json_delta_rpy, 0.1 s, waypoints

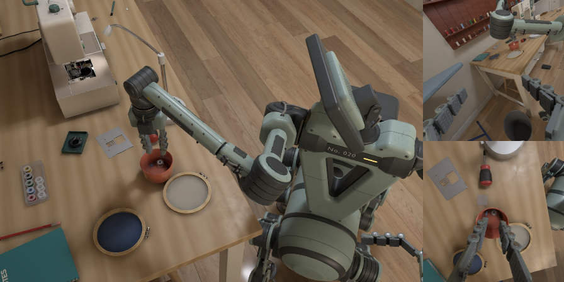R 299 -498 97, -5 -1 -100, -24 97 0, 27. L 460 47 163, 12 -95 -30, -97 -6 -22, 116. Camera 848 -110 913, -59 -24 -77, -37 93 -1

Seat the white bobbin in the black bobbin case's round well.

{"right": {"position": {"x": -2.0, "y": 0.4, "z": -31.9}, "rotation": {"roll": -0.3, "pitch": 0.3, "yaw": 0.4}}, "left": {"position": {"x": 0.0, "y": -0.1, "z": 0.5}}}
